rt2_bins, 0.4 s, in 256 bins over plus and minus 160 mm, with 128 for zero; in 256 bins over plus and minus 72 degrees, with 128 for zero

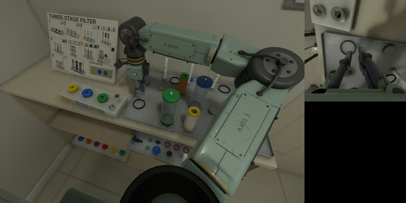R 612 208 920, 0 0 -100, 99 15 0, 18. Base. Head 18 49. Camera 230 24 1326, 62 20 -75, 31 -95 0

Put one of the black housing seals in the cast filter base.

0 128 128 126 128 128 127 216 128 128 128 128 128
